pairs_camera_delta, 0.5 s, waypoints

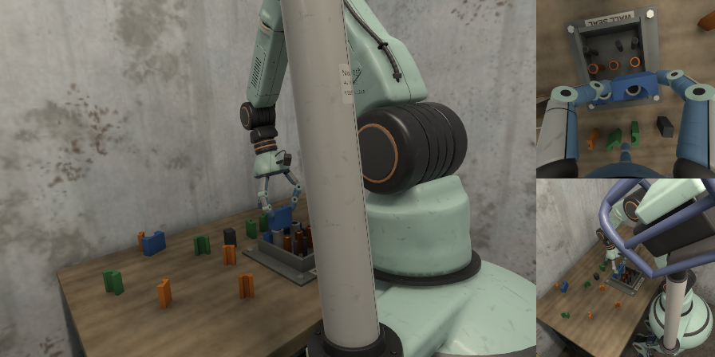R 32 78 840, 24 97 -2, -97 24 3, 112, tips 0 -28 144, 46 25 146, -96 55 128. Base. Camera 397, -6 -97 -24

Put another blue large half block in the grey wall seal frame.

position x=+4 y=+32 z=+9 rotation rx=+1.0 ry=+1.3 rz=+0.2 grip=-15 thumb thumb_x=+0 thumb_y=+6 thumb_z=-2 index index_x=-9 index_y=-8 index_z=-1 middle middle_x=-2 middle_y=+1 middle_z=-2
